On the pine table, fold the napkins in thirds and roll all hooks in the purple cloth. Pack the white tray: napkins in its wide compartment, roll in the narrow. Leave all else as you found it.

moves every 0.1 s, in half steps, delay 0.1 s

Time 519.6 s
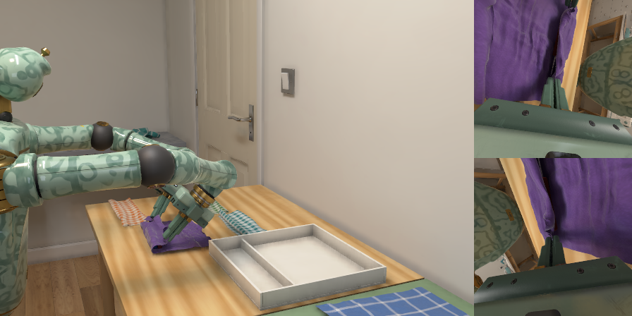C512 R453618564435574483570567526002e455558513 L438618605465566434429435472002e388565655

R500506500502500496500 L500506500
R503514500505500491500 L501512502500500497500
R503514500506500488500 L501514502502500496500
R501510502504500489500 L500512500502500496500
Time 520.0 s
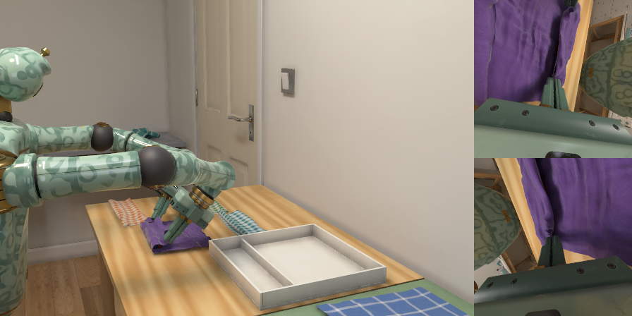C512 R454621564439578485573562528002e455558511 L438620605466567434428436472002e388566655

R498506501504500492500 L500508500
R500506500 L500506500502500499500
hold
hold
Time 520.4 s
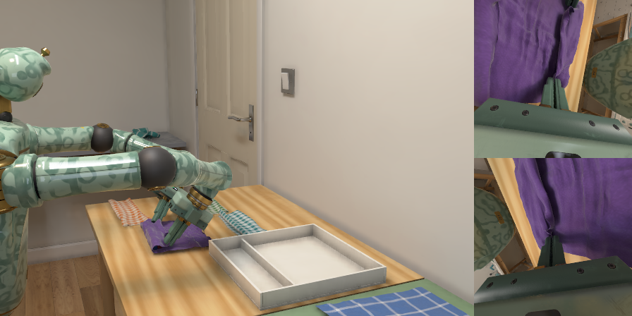C512 R454622565442580487575559529002e456558510 L438622605467568435428437471002e388567655

hold
hold
R499498498500500500514
hold
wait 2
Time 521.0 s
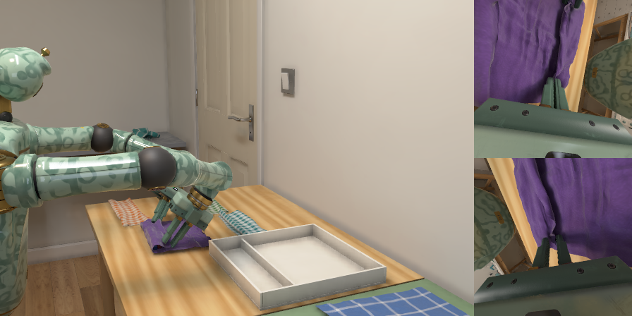C512 R454622565442580487575559529016e456558510 L438622605467568435427437471002e388567655

R498498501
hold
hold
R499498498
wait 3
R506492501502500496500
R510484503504500492500
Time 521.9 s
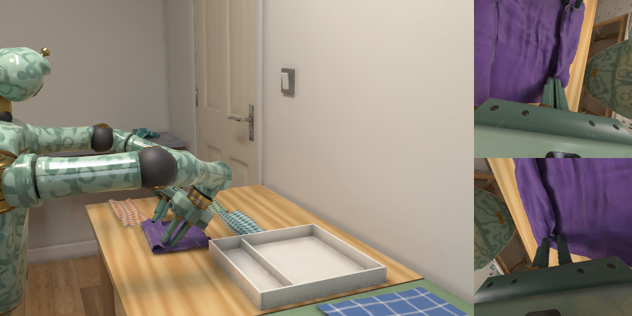C512 R454622565442580487575559529016e456558510 L438622605467568435428437471002e388567655

R511480501504500492500
R510484503502500493500
R507488502501500494500
R504492502502500496500
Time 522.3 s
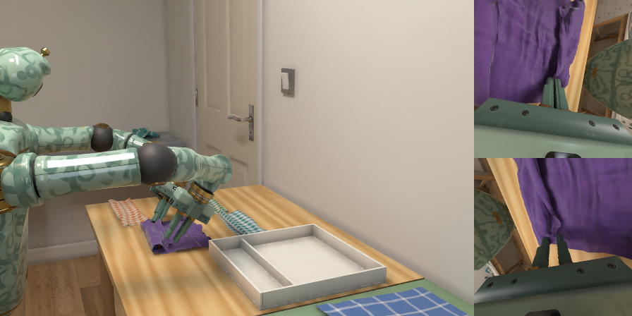C512 R457618565446584488578554530016e456555509 L438622605467568435427437471002e388567655

hold
hold
hold
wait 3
R497488502504500492507
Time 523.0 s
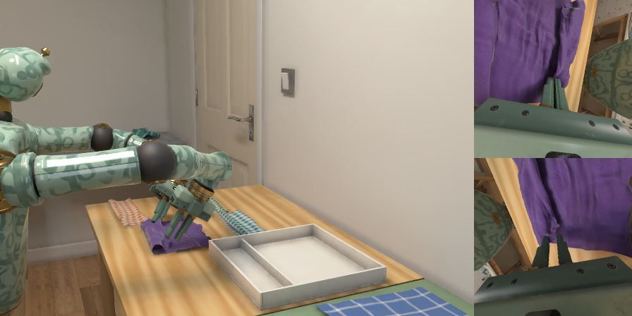C512 R457618565447584489579553530016e456555508 L438622605467568435427437471002e388567655

R494480505508500484514
R492478506508500478500
R490484510510500477506
R484490512512500473500
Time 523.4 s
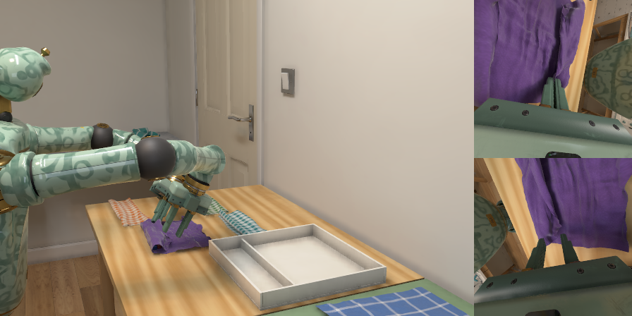C512 R456615567458591493585542533036e457550503 L438622605467568435427437471002e388567655

R474494512511500471505
R467494513511500469500
R461496515514500469503e497476487
R463496514512500473500
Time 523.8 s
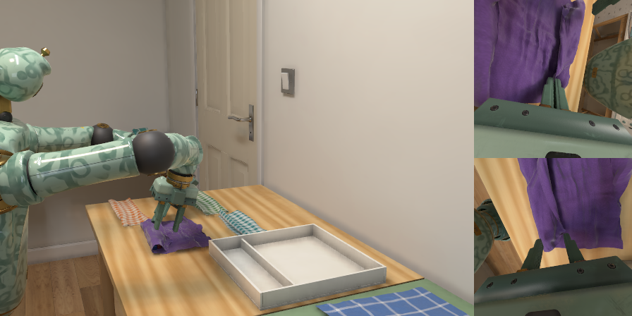C512 R450614570479598501591519535044e456546499 L438622605467568435428437471002e388567655

R470498510508500478500
R480506510506500485500
R486514508505500491500
R491518505504502495500
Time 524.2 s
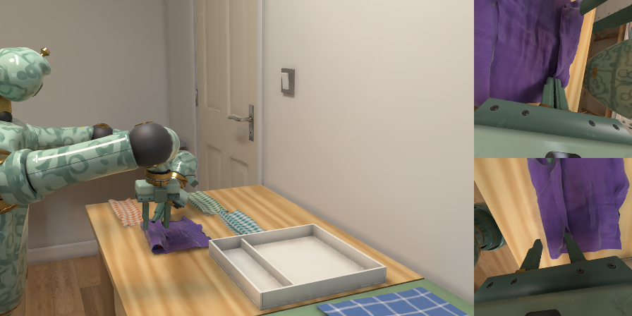C512 R445615572493600507593504536044e456544499 L438622605467568435427437471002e388567655

R494516502502502496500
hold
R497502500
hold
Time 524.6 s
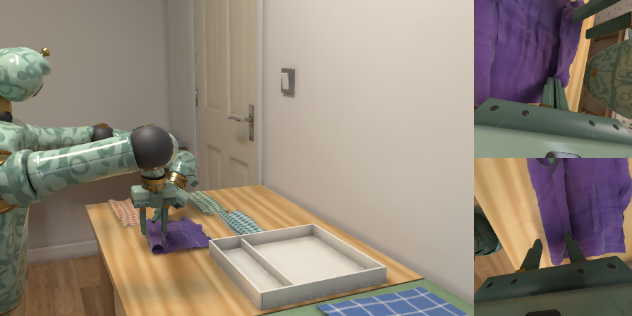C512 R444617573496600508594501535044e456545499 L438622605467568435427437471002e388567655

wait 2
R500502500
R500506500
R499510498499500498500
R499512498
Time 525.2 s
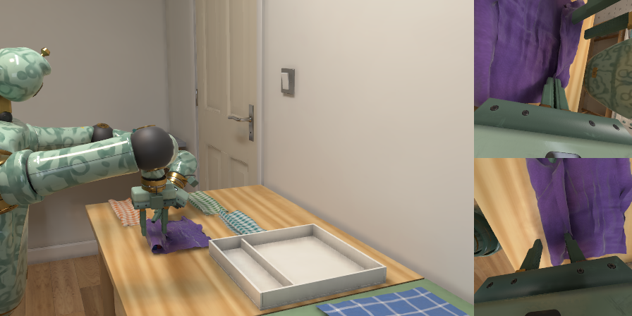C512 R444619573496600508594501535044e456546500 L438622605467568435428437471002e388567655

R500512500499500498500
R500510500
R500510500
R499510498499500498500
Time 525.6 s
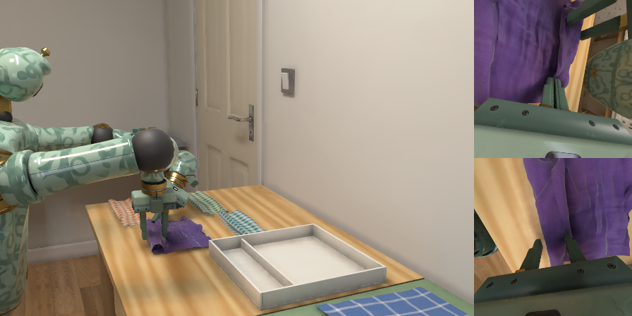C512 R444621573497600507594500535044e456547501 L438622605467568435427437471002e388567655

R499510498
R497510500
R498510501497500500500
R500510500
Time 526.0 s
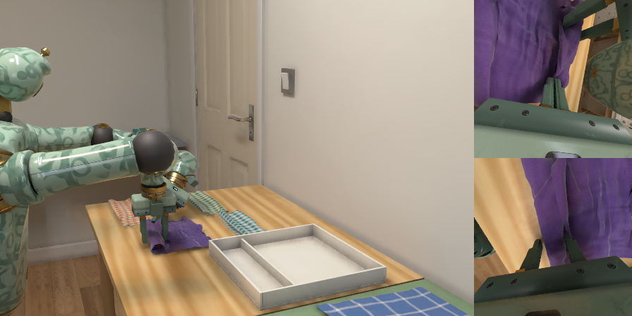C512 R444624573498600506594500535044e456548502 L438622605467568435427437471002e388567655

R499512498
R499510498
hold
hold
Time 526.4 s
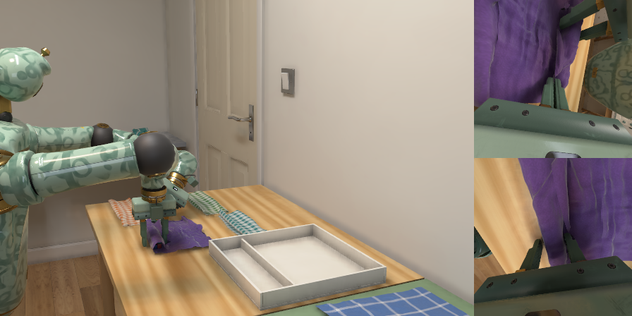C512 R444626573498600505594501535044e456549502 L438622605467568435427437471002e388567655

hold
hold
R500498500500500500497
hold
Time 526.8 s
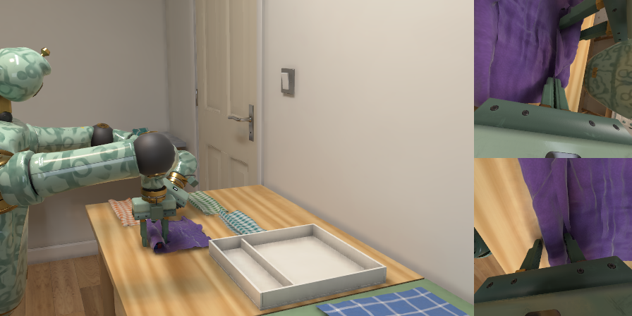C512 R444626573498600505594500535041e456549502 L438622605467568435427437471002e388567655

R503498500500500500497
hold
R501500502500500500497
R500500500
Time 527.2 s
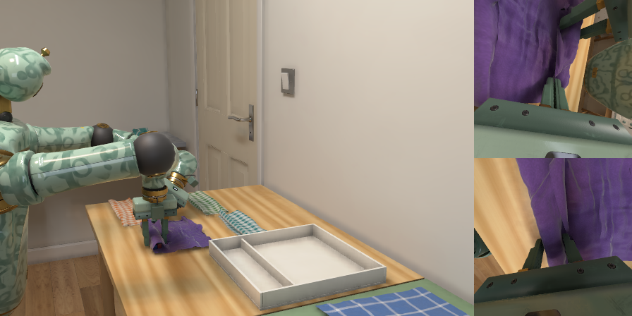C512 R445626573497600505594501535035e456549503 L438622605467568435427437471002e388567655

R500498500500500500497
hold
R500498500500500500497
hold
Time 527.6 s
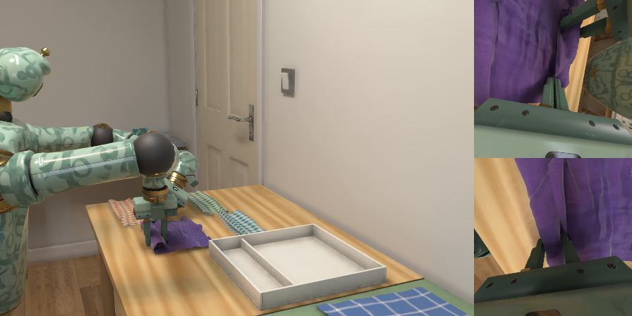C512 R445626573497600505594501535029e456549503 L438622605467568435427437471002e388567655

R499500498
R499500498500500500497
hold
R497500500500500500497
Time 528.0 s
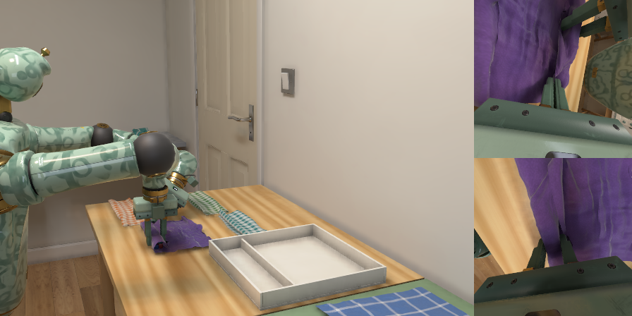C512 R445625573497600505594501535027e456549503 L438622605467568435427437471002e388567655

hold
hold
hold
hold
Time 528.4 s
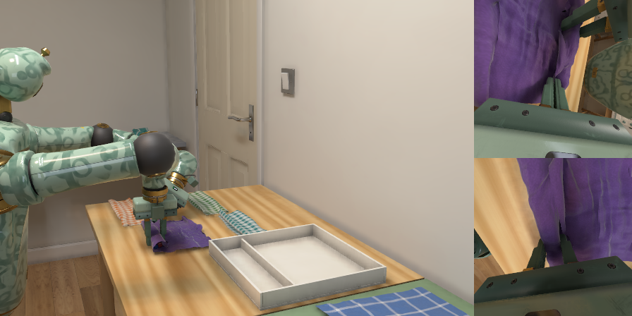C512 R445626573498600505594500535028e456549503 L438622605467568435427437471002e388567655

hold
hold
hold
hold
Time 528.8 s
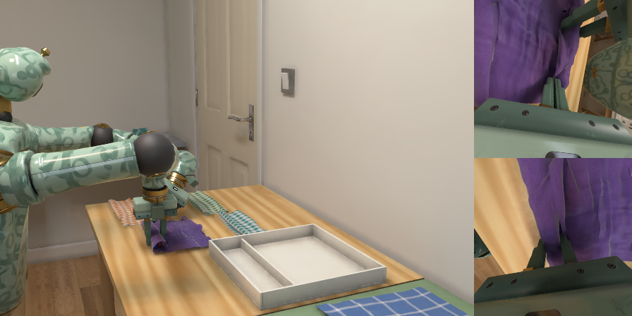C512 R445626573498600505594500535027e456549503 L438622605467568435427437471002e388567655

hold
hold
hold
hold
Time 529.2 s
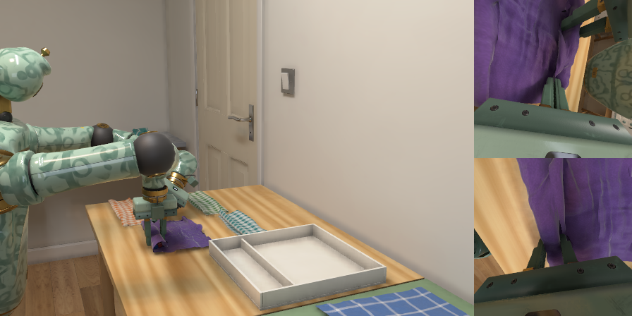C512 R445626573498600505594500535027e456549503 L438622605467568435427437471002e388567655

hold
hold
hold
hold
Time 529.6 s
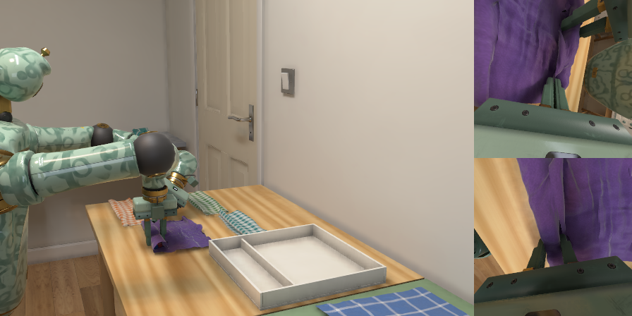C512 R445626573498600505594500535027e456549503 L438622605467568435427437471002e388567655

hold
hold
hold
hold
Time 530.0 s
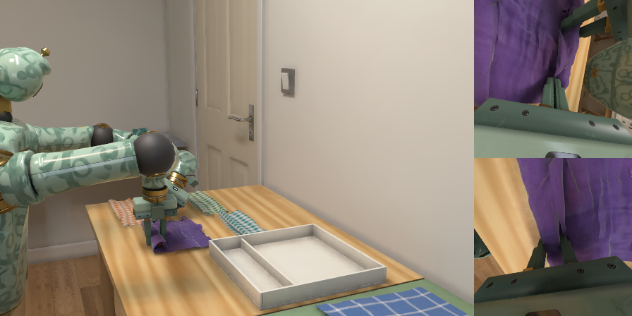C512 R445626573498600505594500535027e456549503 L438622605467568435427437471002e388567655

hold
hold
hold
hold
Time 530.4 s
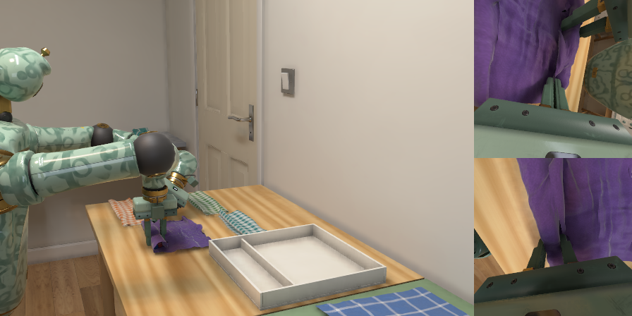C512 R445626573498600505594500535027e456549503 L438622605467568435427437471002e388567655

hold
hold
hold
hold
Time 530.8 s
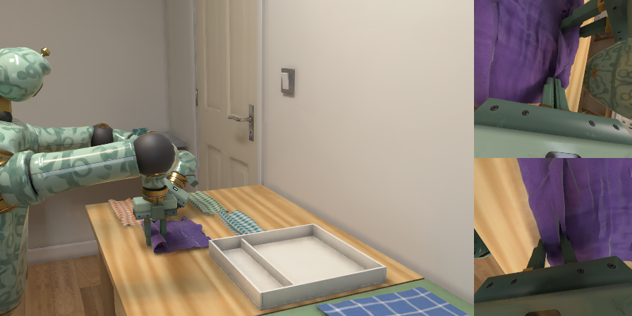C512 R445626573498600505594500535027e456549503 L438622605467568435427437471002e388567655

hold
hold
hold
hold
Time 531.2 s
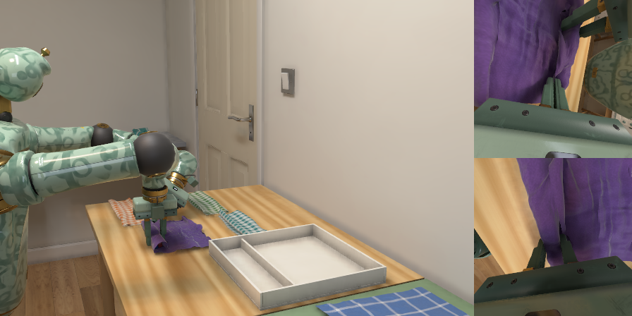C512 R445626573498600505594500535027e456549503 L438622605467568435427437471002e388567655

hold
hold
hold
hold
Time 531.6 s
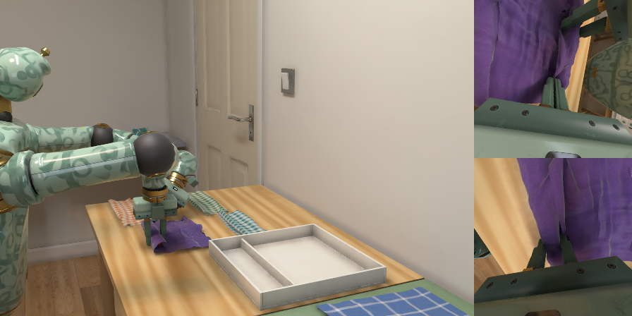C512 R445626573498600505594500535028e456549503 L438622605467568435427437471002e388567655

hold
hold
hold
hold
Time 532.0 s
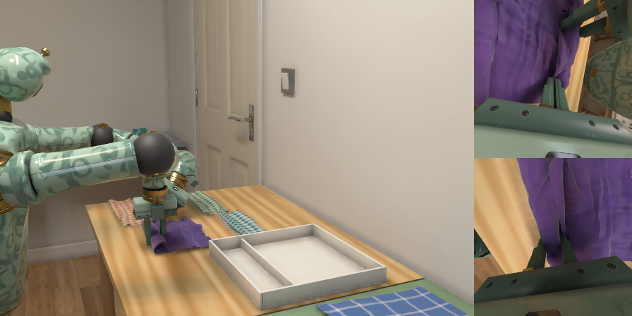C512 R445626573498600505594500535027e456549503 L438622605467568435427437471002e388567655

hold
hold
hold
hold
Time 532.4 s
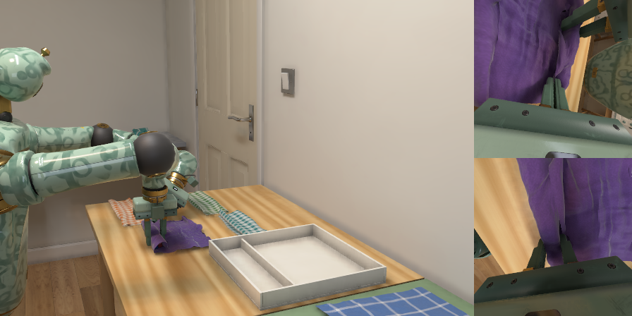C512 R445626573498600505594500535027e456549503 L438622605467568435427437471002e388567655

R500500500500500500497
hold
hold
R499500498
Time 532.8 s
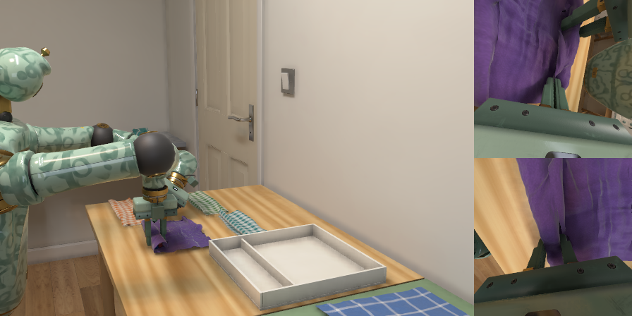C512 R445626573498600505594500535027e456549503 L438622605467568435427437471002e388567655

L500498500500500500514
hold
hold
L497498500
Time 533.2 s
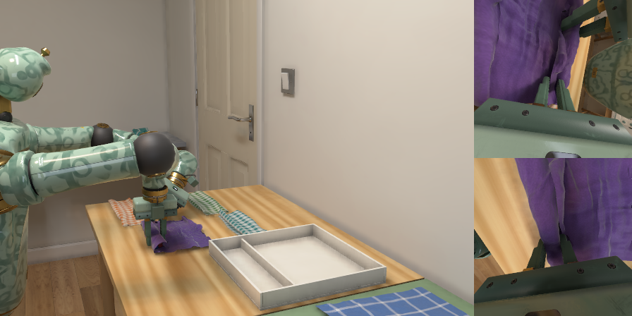C512 R445626573498600505594500535027e456549502 L439622605467568435428437471016e388567655

hold
hold
L500498500
hold
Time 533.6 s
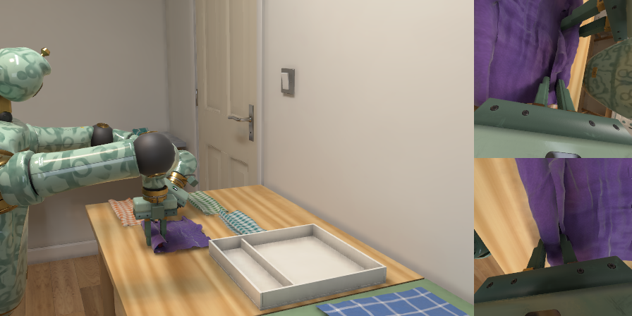C512 R445626573498600505594500535027e456549502 L438622606467568435428437471016e388567655

hold
hold
hold
hold
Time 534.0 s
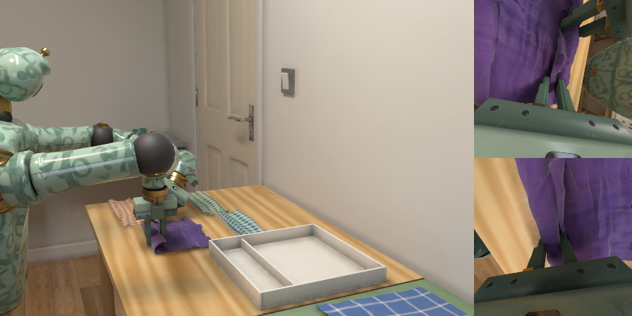C512 R445626573498600505594500535027e456549502 L438622606467568435428437471016e388567655

hold
hold
hold
hold
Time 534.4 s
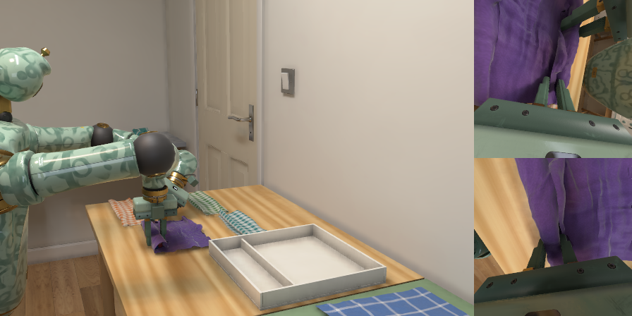C512 R445626573498600505594500535027e456549502 L438622606467568435428437471016e388567655

hold
R499500498500498500497 L502490506502500496500
L505482514502500493500
R500498500500500500497 L507480515504500492500
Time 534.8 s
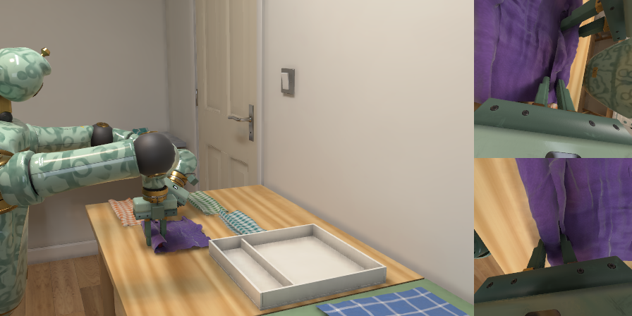C512 R445626573498600505594500535027e456549502 L439620607468570436426439471016e387565655

L507482512502500493500
R498500501 L505486509501500494500
L502492506
R499500498500498500497 L501496504502500499500
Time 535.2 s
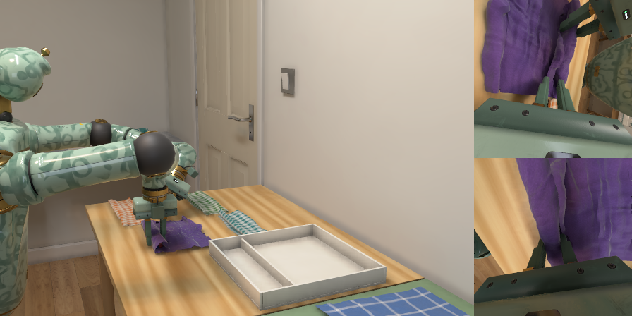C512 R445626573498600505594500535027e456549503 L440617609471572436424443470016e387563657

R499500498
R499500498500500500500 L499498498
hold
hold
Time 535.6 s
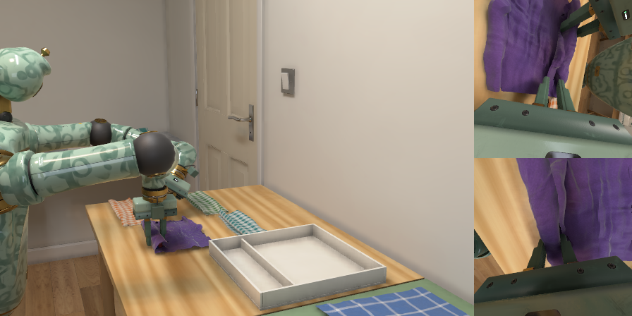C512 R445626573498600505594500535027e456549502 L440617609471572437424443470016e387563657

hold
hold
hold
hold
hold
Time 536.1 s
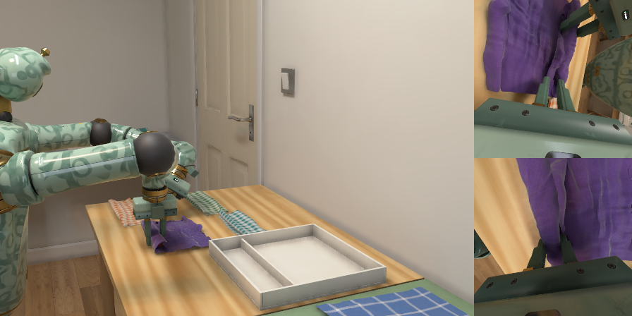C512 R445626573498600505594500535027e456549502 L440617609471572437424443470016e387563657

hold
hold
hold
hold
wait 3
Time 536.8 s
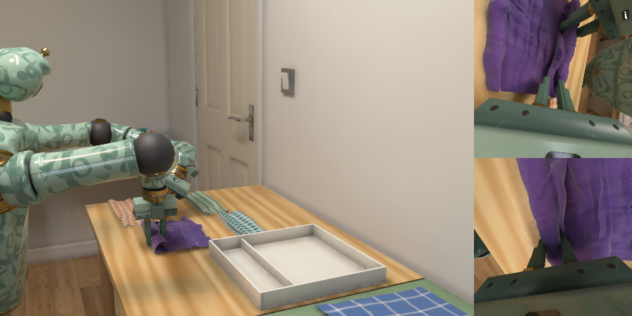C512 R445626573498600505594500535027e456549502 L440617609471572437424443470016e387563657

hold
hold
hold
hold
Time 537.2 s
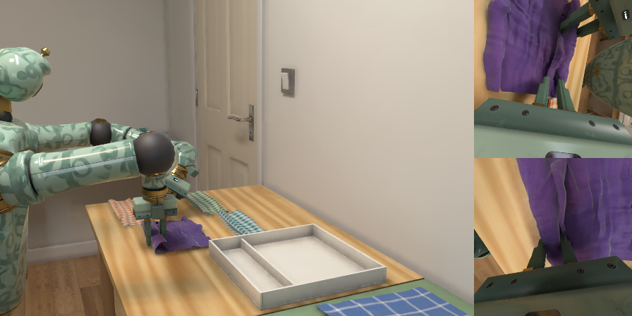C512 R445626573498600505594500535027e456549502 L440617609471572437424443470016e387563657

hold
hold
hold
hold
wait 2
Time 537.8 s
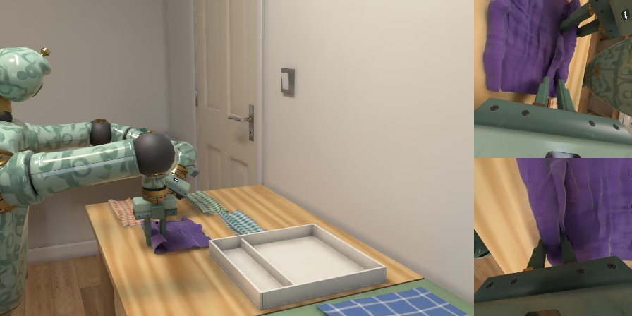C512 R445626573498600505594500535027e456549502 L440617609471572437424443470016e387563657

hold
hold
hold
hold
hold
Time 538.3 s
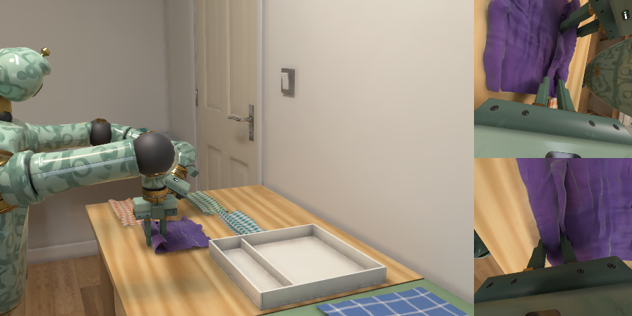C512 R445626573498600505594500535027e456549502 L440617609471572437424443470016e387563657

hold
hold
hold
hold
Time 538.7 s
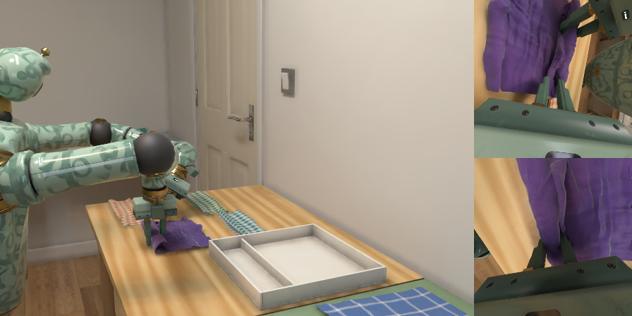C512 R445626573498600505594500535027e456549502 L440617609471572437424443470016e387563657

hold
hold
hold
hold
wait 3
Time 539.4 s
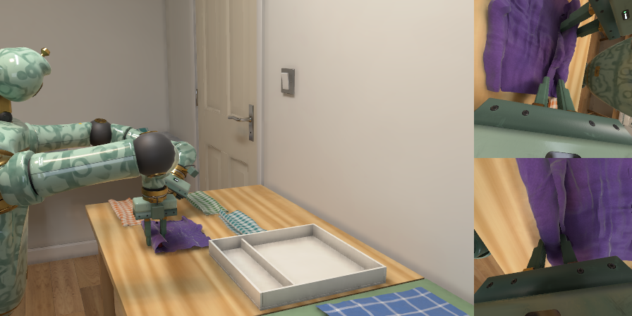C512 R445626573498600505594500535027e456549502 L440617609471572437424443470016e387563657

hold
hold
hold
L500496500500500497505
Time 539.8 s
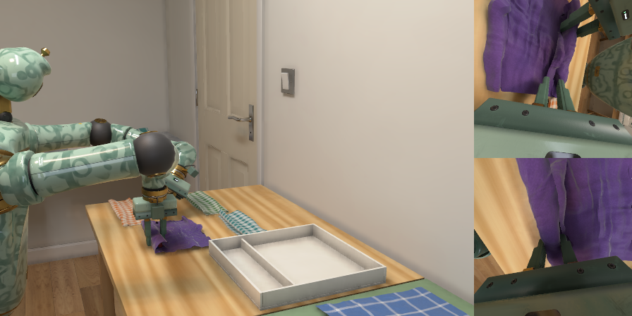C512 R445626573498600505594500535027e456549502 L440617609471572437424443470016e387563657

R500498500498498504500 L501486507503500490500
R500496500496498505500 L501474514508500484507
R497494500496498508500 L501470514510500480500
R497494500496496511500 L499472511510500477504
